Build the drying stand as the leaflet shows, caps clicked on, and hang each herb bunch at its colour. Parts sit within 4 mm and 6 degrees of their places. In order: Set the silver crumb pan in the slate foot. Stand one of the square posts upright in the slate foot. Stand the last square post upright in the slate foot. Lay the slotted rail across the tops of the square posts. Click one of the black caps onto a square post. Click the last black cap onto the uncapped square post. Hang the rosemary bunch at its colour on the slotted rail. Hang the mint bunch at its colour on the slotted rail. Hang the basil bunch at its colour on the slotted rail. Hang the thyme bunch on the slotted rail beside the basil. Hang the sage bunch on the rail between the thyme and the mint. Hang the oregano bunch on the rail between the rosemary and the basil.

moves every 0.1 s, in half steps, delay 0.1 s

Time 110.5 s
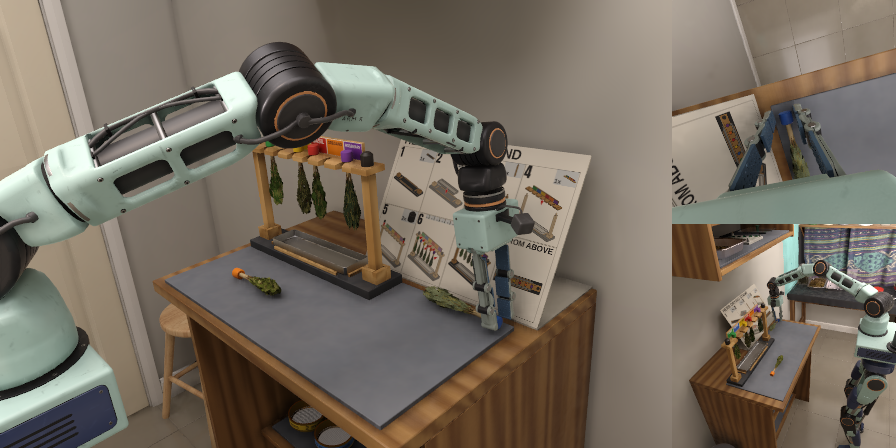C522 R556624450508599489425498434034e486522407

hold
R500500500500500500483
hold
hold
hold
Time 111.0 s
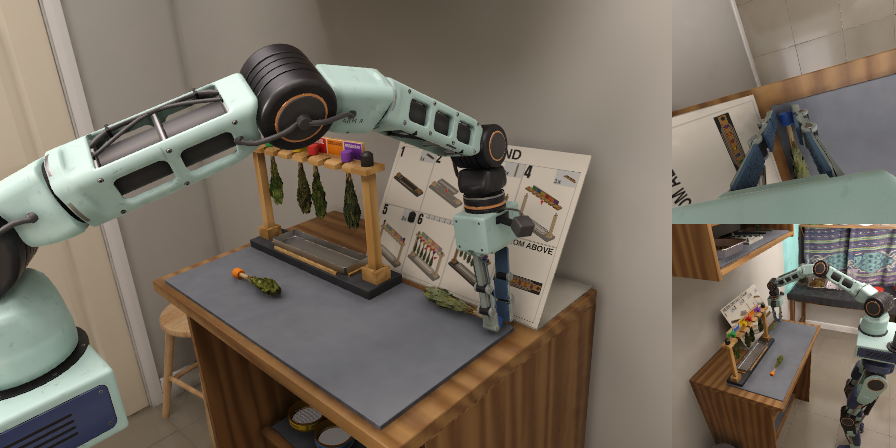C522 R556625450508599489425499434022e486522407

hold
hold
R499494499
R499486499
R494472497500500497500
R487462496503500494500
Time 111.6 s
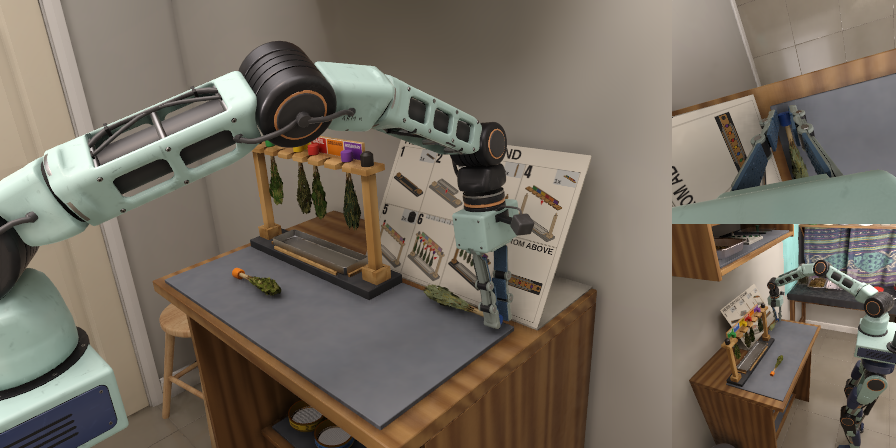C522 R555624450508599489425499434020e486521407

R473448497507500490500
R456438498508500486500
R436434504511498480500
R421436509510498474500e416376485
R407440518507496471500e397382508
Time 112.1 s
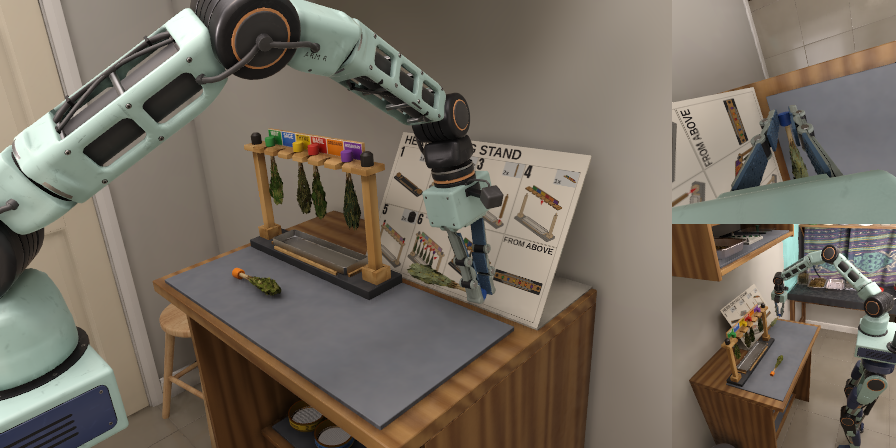C522 R546609450520598495426512433020e477498399

R398444531504494469500
R393448540501492466500
R394452544499492466500
R396456551494490465500
R396458557491486462500
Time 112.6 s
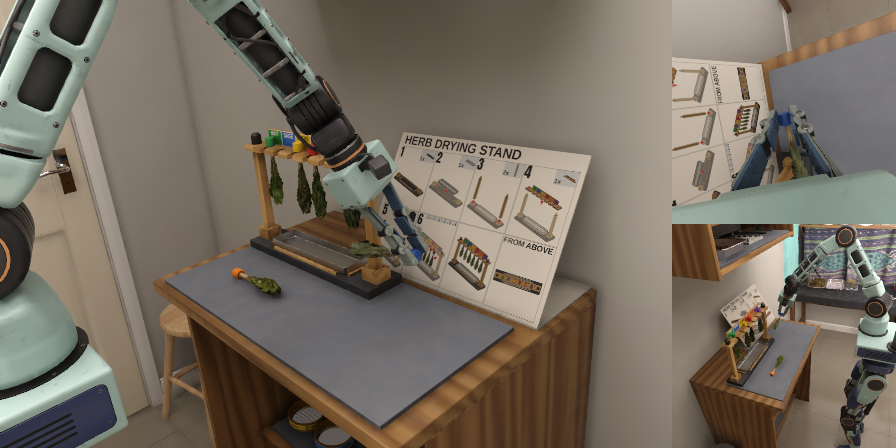C522 R520594458550587502439537430020e445472407

R399460562490484461500
R403462563487482461500
R404464569486478460500
R402466573484474458500
R404466575483472460500
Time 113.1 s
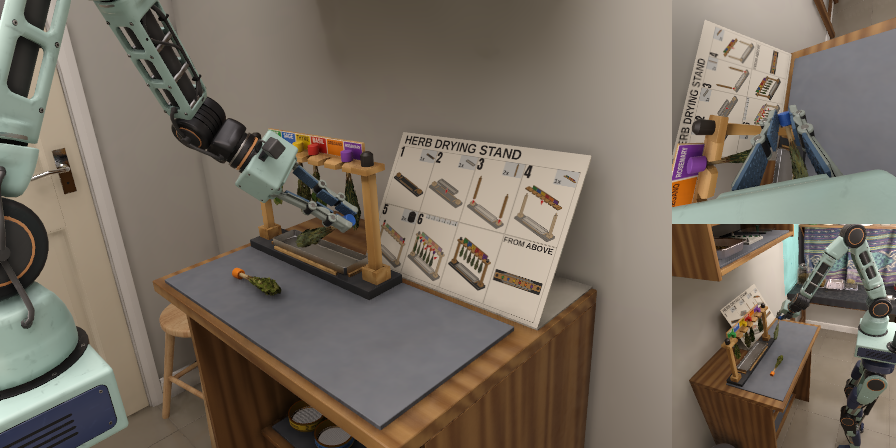C522 R493583474578563506468547418020e426469418

R408468576481470458500
R411470581481468455500
R412470587483466454500
R419470591483464454500
R426470595484462453500
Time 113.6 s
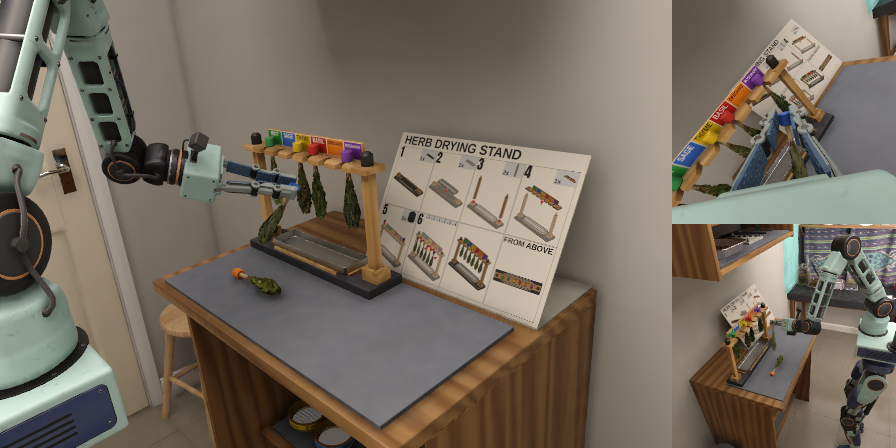C522 R468574496592530524512537408020e415477436

R442474599488464454500
R454476599491464454500
R471480593493466458500
R488484581494470462500
R504490564497478470500
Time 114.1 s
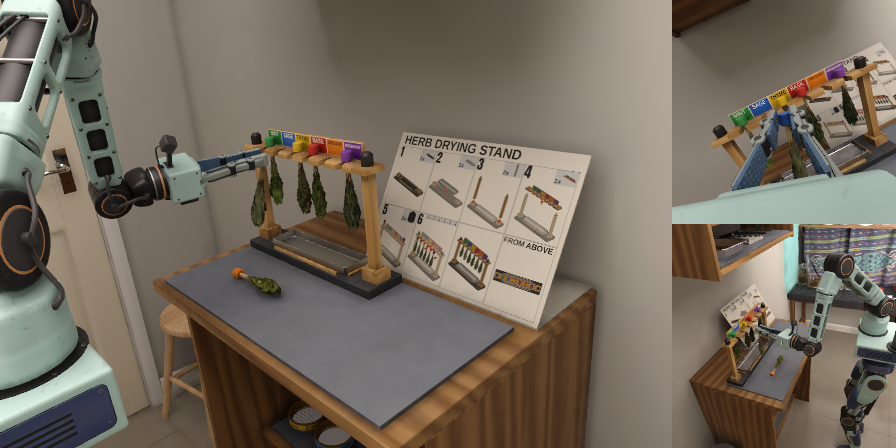C522 R452567522585495553553513416020e406490450

R512494543498484479500
R514496526498490487500
R510498512500494494500
R506502505
hold
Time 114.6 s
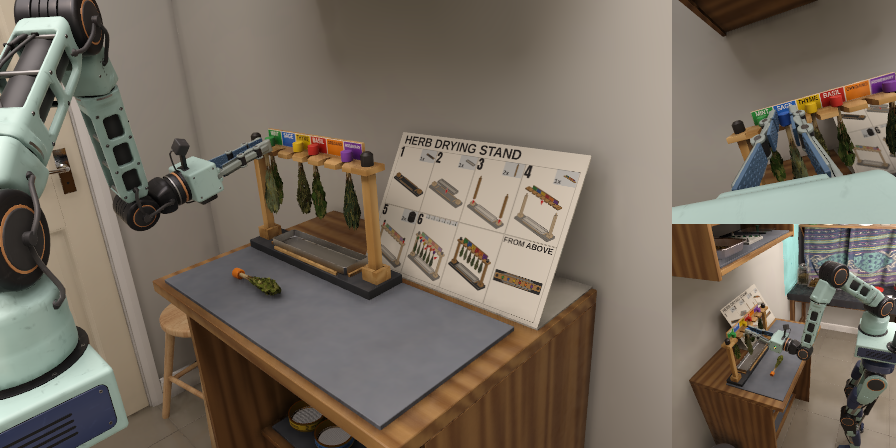C522 R453565533575481564565501424020e406496455

hold
hold
hold
R506498503
R510496507
R518494513
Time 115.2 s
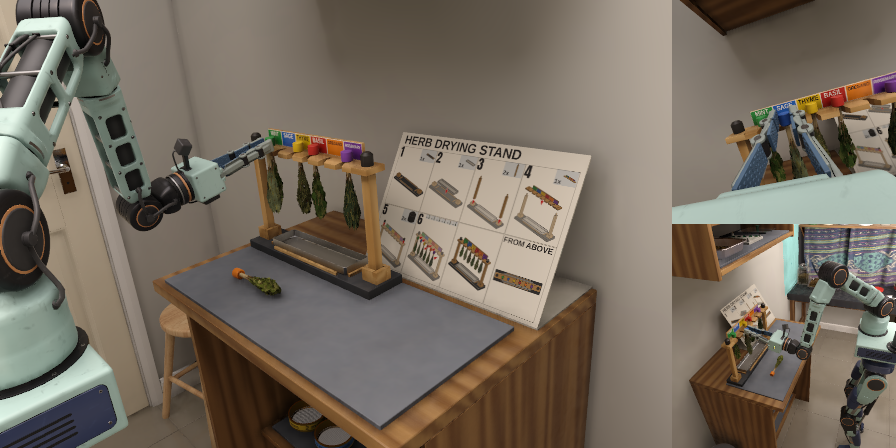C522 R454565534574481564566501424020e406496455

R523494519
R526498522
R526500522499500499500e519506503
R522502518
R516502512
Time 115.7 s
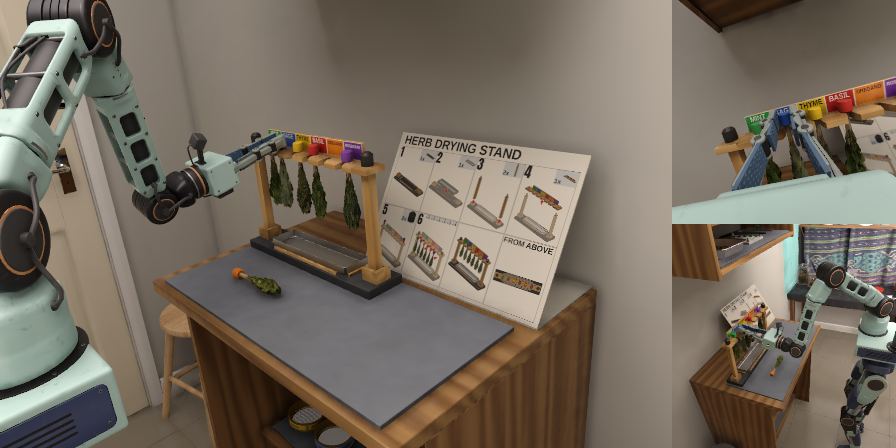C522 R462564539575481564565500424020e410498456

R506502508
R503504503
hold
hold
hold
R500500500500500500511
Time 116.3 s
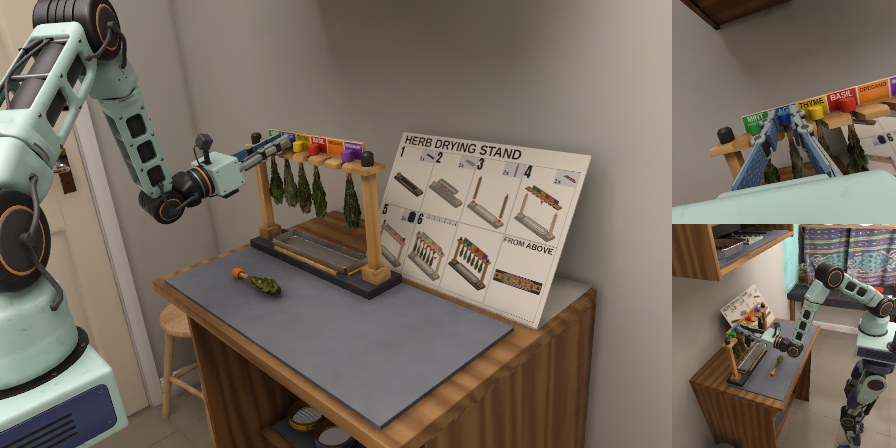C522 R462565540574481564565500424020e411499457

hold
R496500496
R488498489499502501500
R478500482500506506500
R468502476500510511500
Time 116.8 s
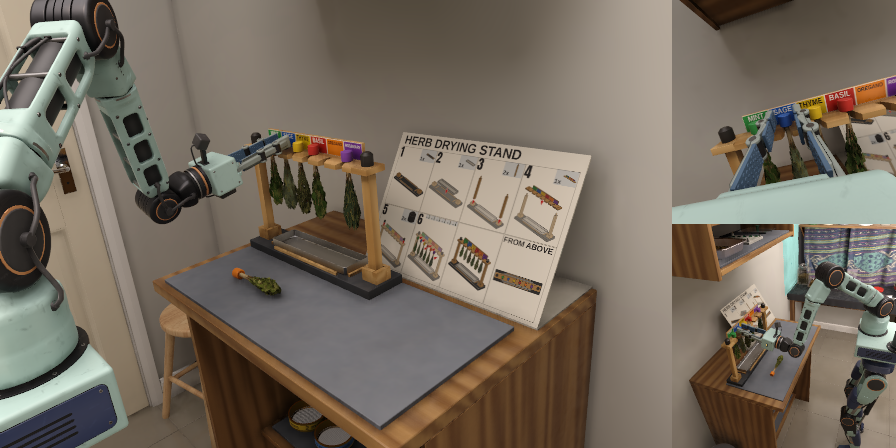C522 R461565539575482563565500424031e410498456

R459508471502518521500
R452516467503526532503
R452530469503534541500
R454540474503540549500
R455552478502544554500
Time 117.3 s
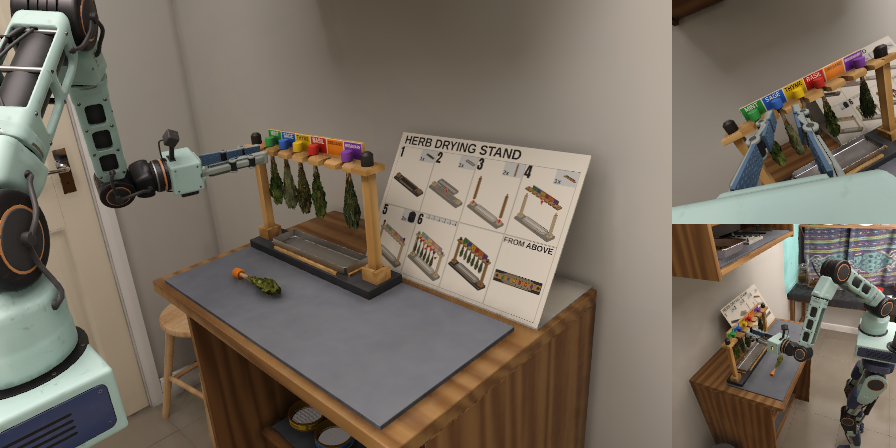C522 R449569530590504544543517411031e406494453

R457558482502544554500
R461562486502544554500
R463564487504544555500
R467566489504544555500
R470566488504544555500
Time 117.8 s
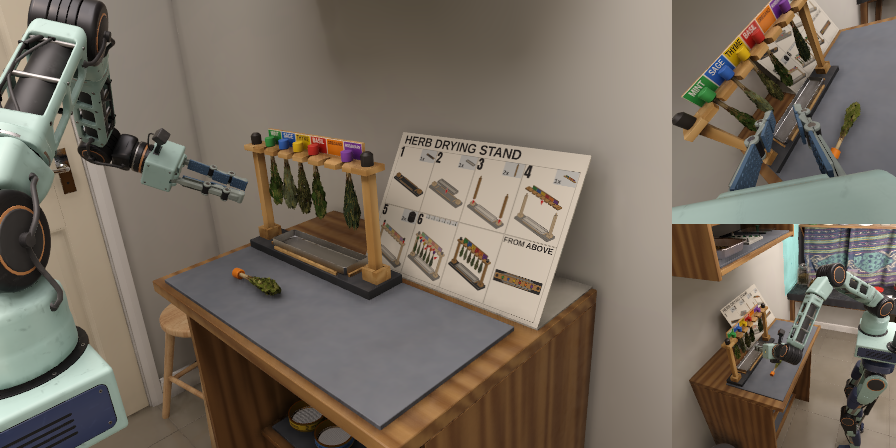C522 R438585526586550507491528405034e408498456

R473568491504544555500
R476570491504544555500
R480568489502542554500
R487564488503540549500
R493554490503534541500
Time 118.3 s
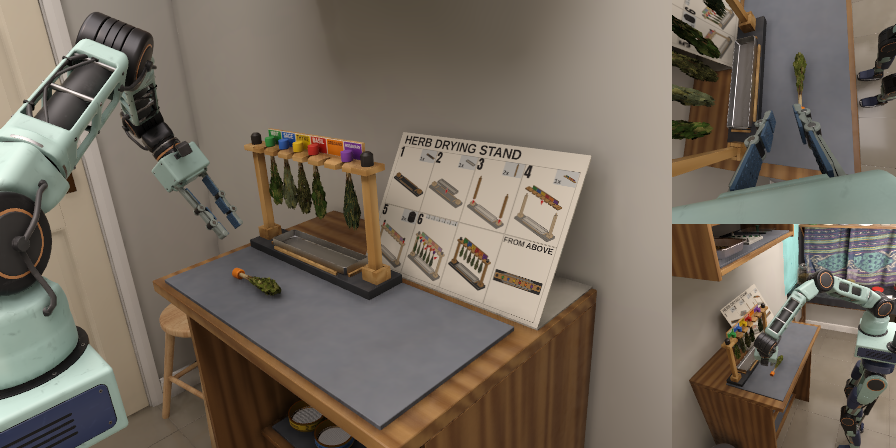C522 R431604523548585479442513419034e420508460

R495544493501528534500
R497530494501518523500
R500518497502510513500
R500506497502506507500
R501502499500502503500
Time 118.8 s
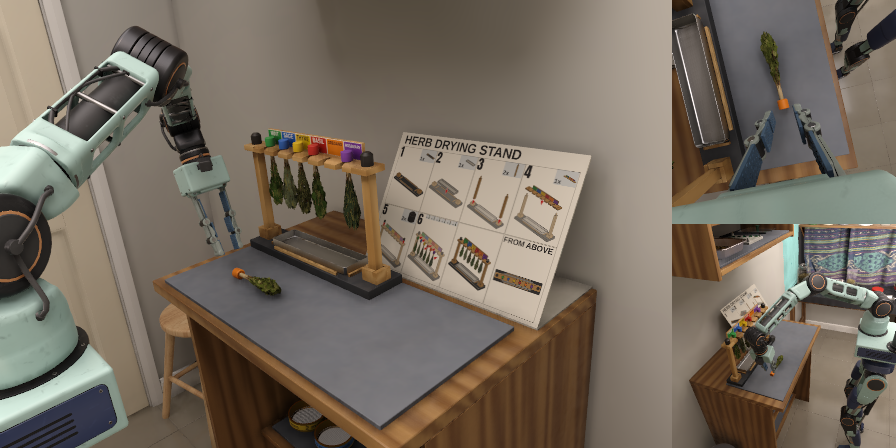C522 R430612522522594473426499433034e432514460

R500500500
hold
R500502500
R501508499
R504518498
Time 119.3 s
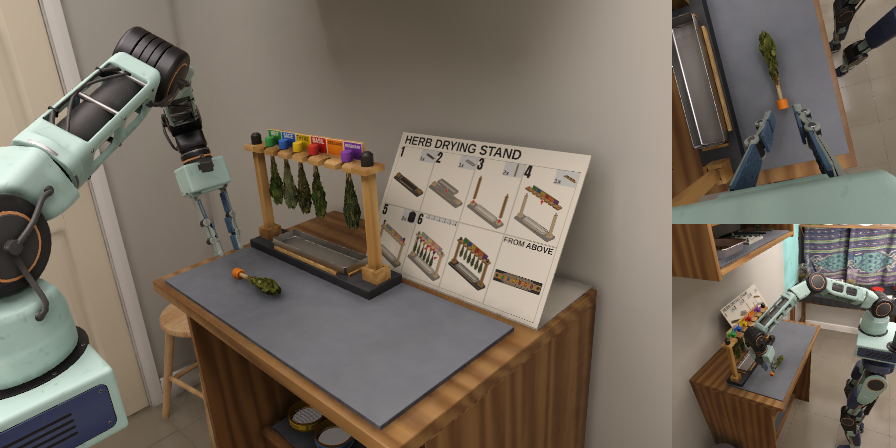C522 R430613522522594473426498433034e432514460

R507530495
R508540494
R508540494
R510534493
R507524493
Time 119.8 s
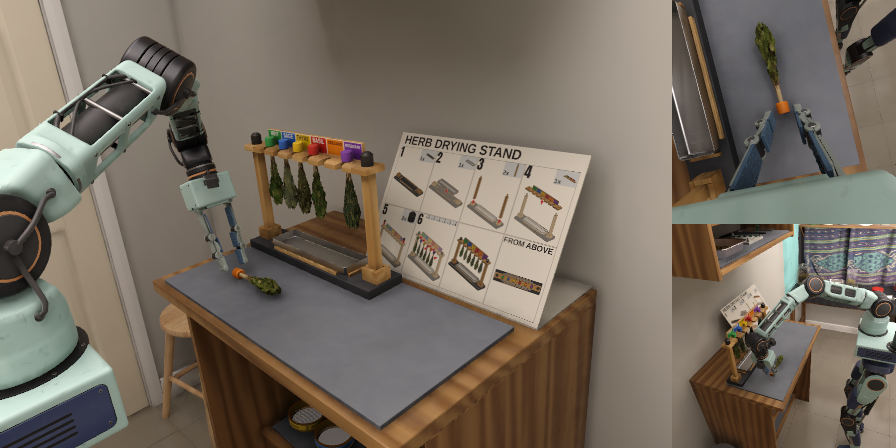C522 R432622520522594473426498433034e433518461

R504516496
hold
hold
R500500500503500500484
hold
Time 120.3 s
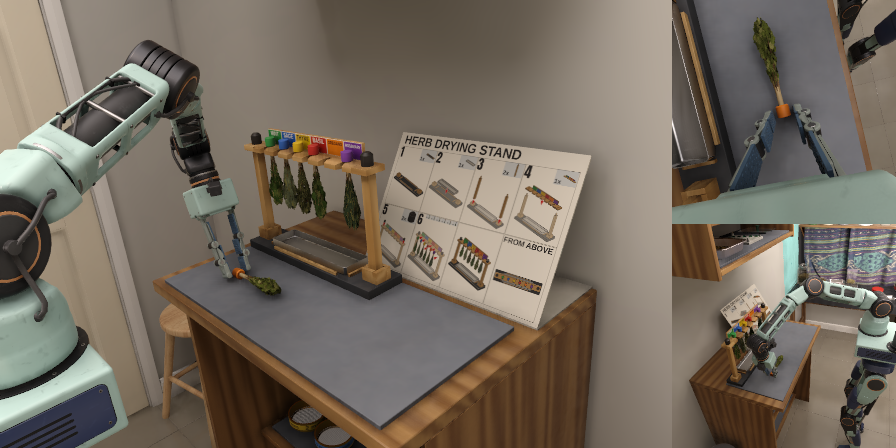C522 R432625520522594473426499433034e434519461

R500498500500500500500
hold
hold
hold
R500494500
R500486500500502500500
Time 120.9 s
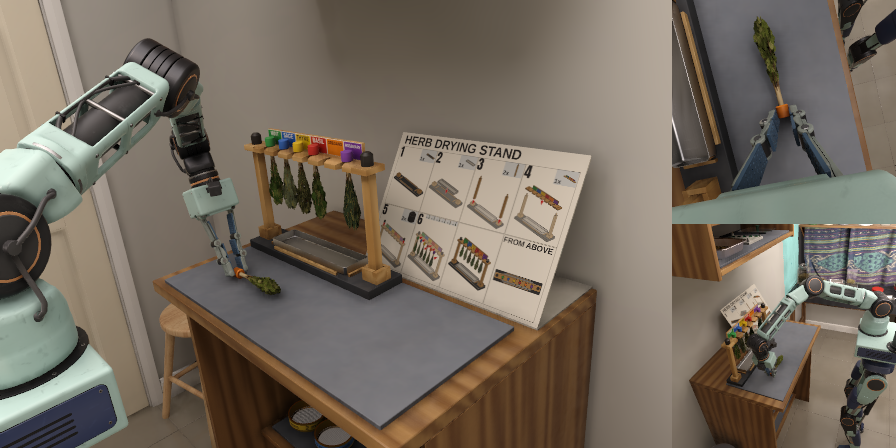C522 R433624520522594474426499433020e434518461

R501474499503504497500
R503462497507508493500
R505448494514516485500
R511438491519522479500
R518434487527530473500
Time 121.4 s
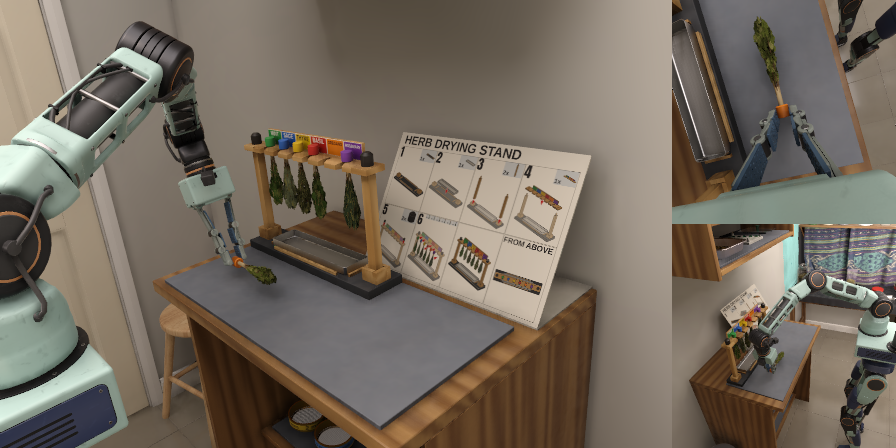C522 R433614519528594479421510440020e433506456

R523432483534536469500
R527432479540538469500
R532436477543538471500
R537438474547538473500
R540438472548538474500
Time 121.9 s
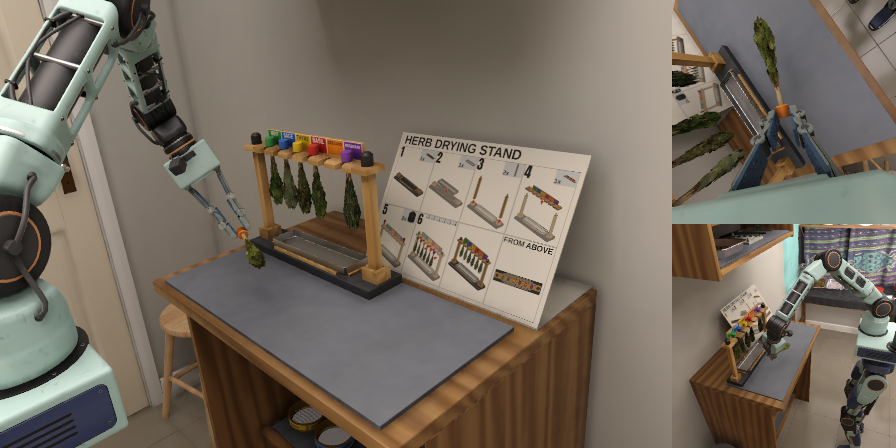C522 R440598514547588497414544474020e426488445

R540442472550536478500
R543444474553534481500
R546444474554532482500
R547444475557532485500
R549448477559528486500
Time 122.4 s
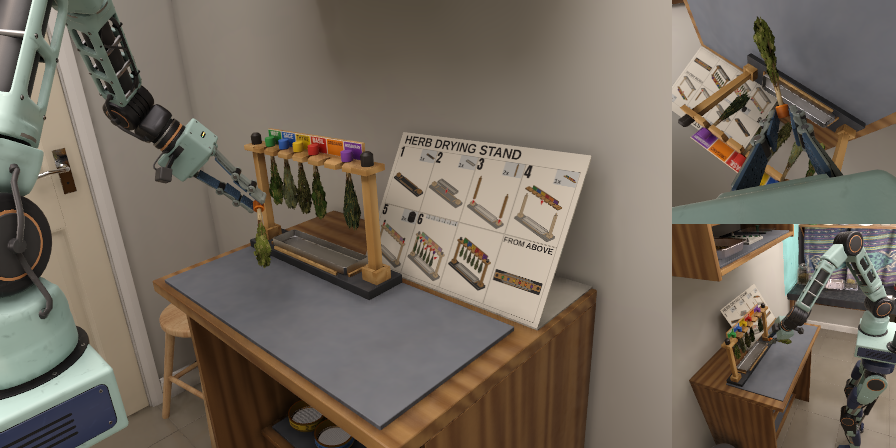C522 R452583507566573519425560528020e417472429

R553450478562526489500
R556452484562522492500
R558454488563520493500
R556460495561516496500
R555466502557512498500
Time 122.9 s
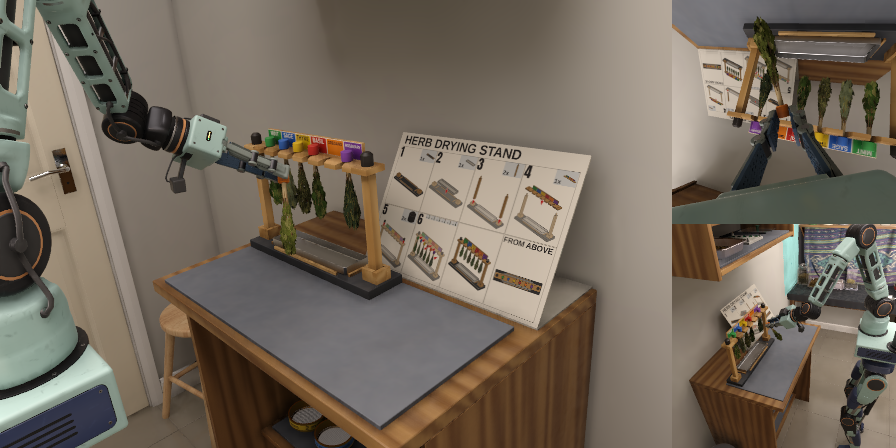C522 R468568502579547541442532575020e414466418

R547474508548510498500
R537482510540508498500
R523492508525504499500
R514496505514502499500
hold
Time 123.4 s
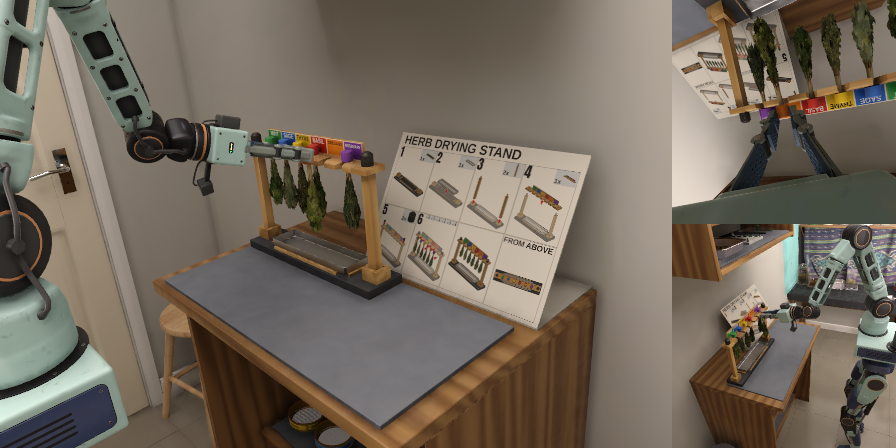C522 R478563504582530549448503585020e418468421

R501500501503500500500
hold
hold
R504500504
R509498508
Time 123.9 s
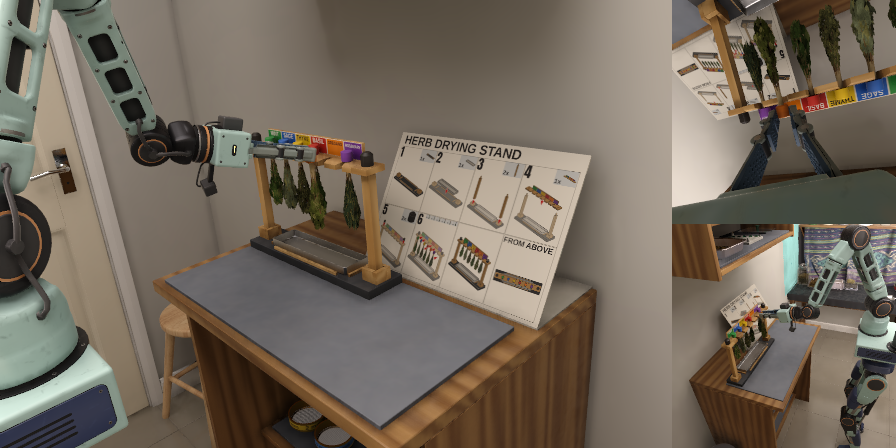C522 R478563504582529550448501585020e418469422

R519500515
R525500520
R529500524
R528500523
R523502519
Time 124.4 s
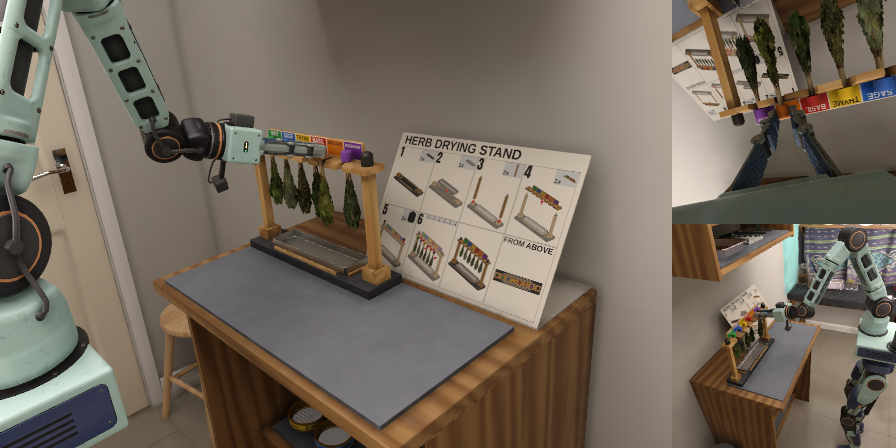C522 R484563508582529550448501585020e420470424

R515504514
R507504507
R503502503
hold
hold
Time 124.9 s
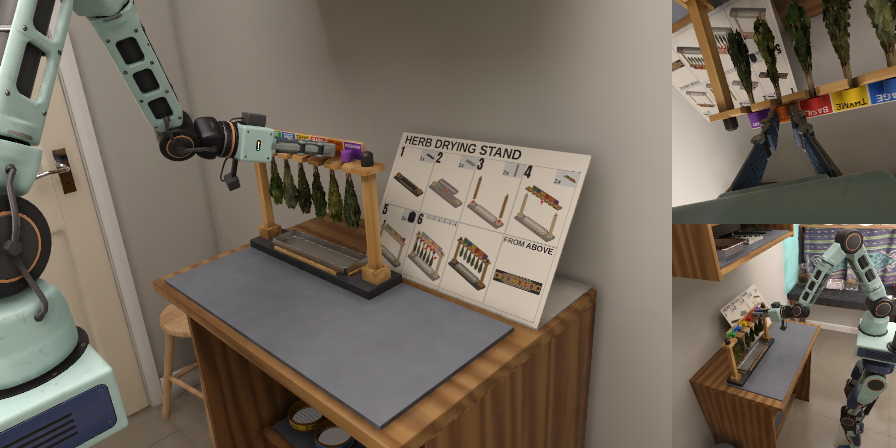C522 R487564512582529550448501585020e422472426

R500500500500500500511
R499500499
R494498495
R484494491
R468490481
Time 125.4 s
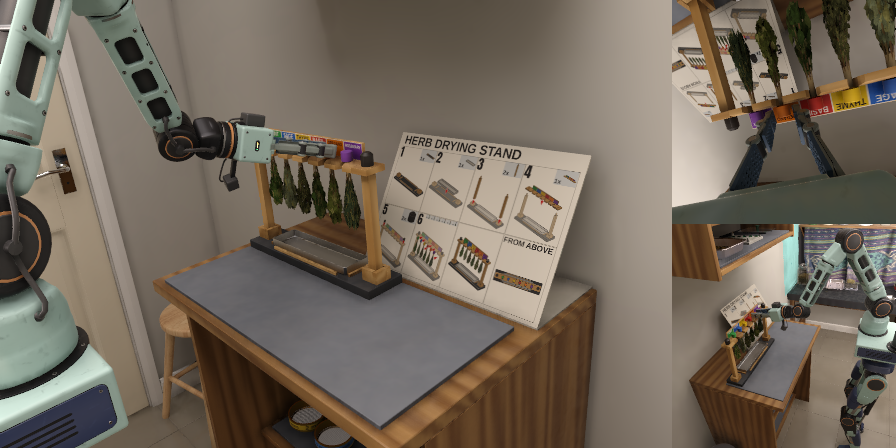C522 R486563511582529550448501585031e422471426

R455488472500502500540
R445490460500502500540
R434494450499500499540
R437496447500500500540
R444498451500500500540
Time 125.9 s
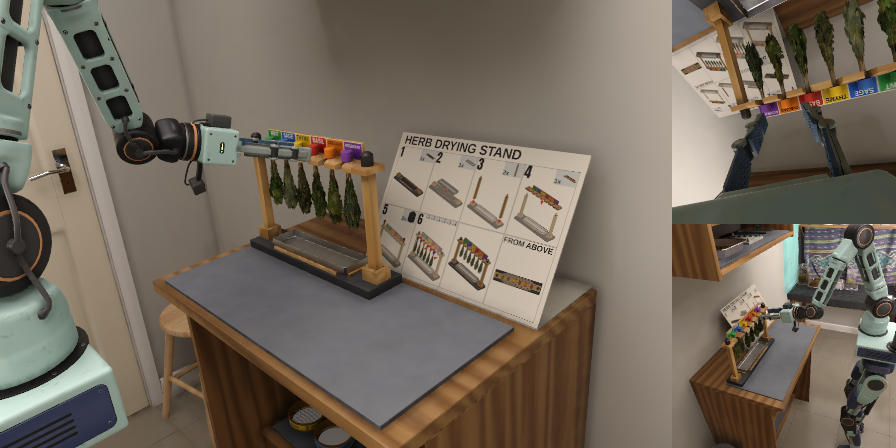C522 R472561500582528550448502585069e416467419

R459500465500502500540
R474502478500502500540
R488502489500500500534
hold
hold
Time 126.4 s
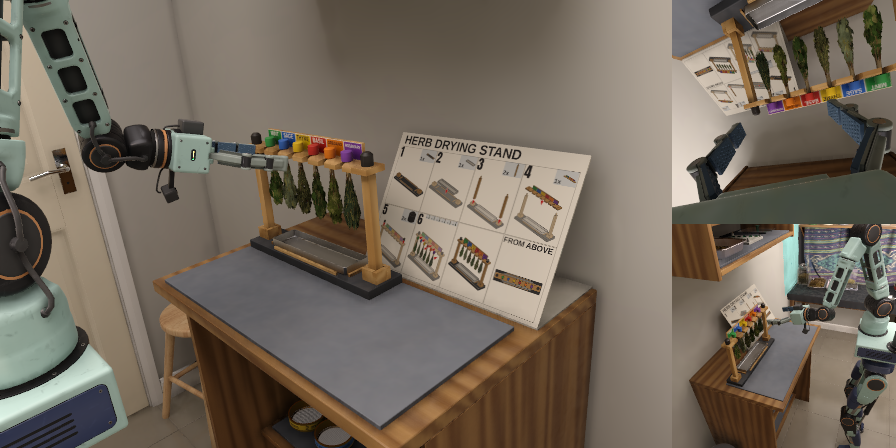C522 R464561493582528550448502585138e412464415

hold
hold
hold
hold
hold
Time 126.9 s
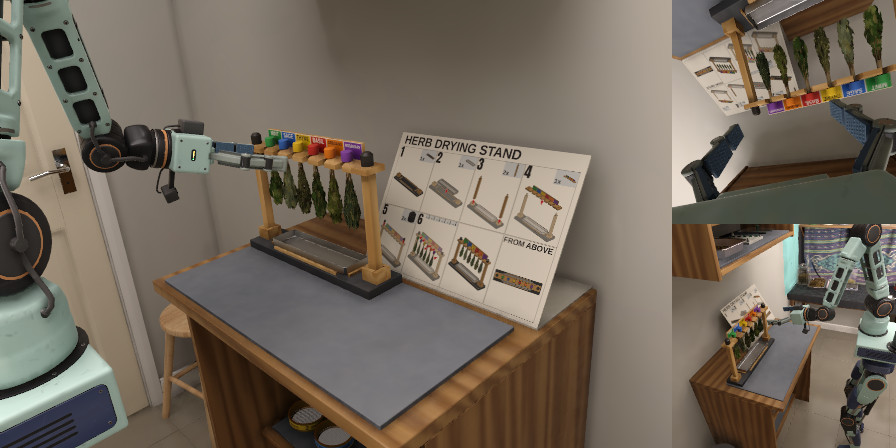C522 R464561493582528550448502585138e412464415

hold
hold
hold
hold
hold
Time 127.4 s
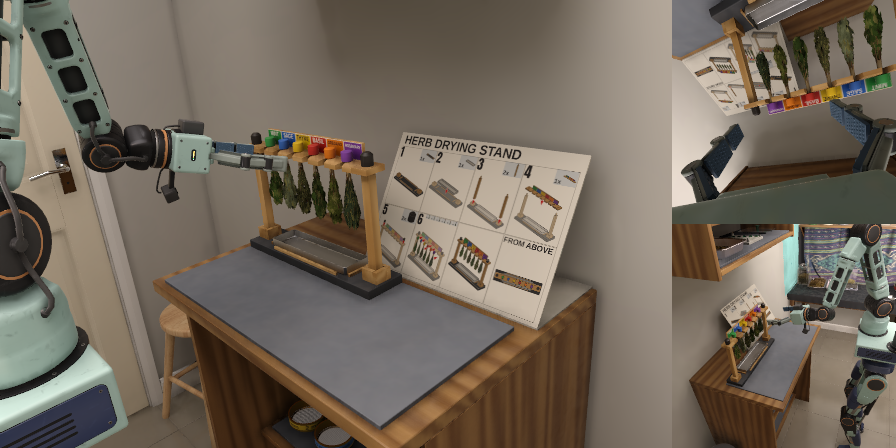C522 R464561493582528550448502585138e412464415

done
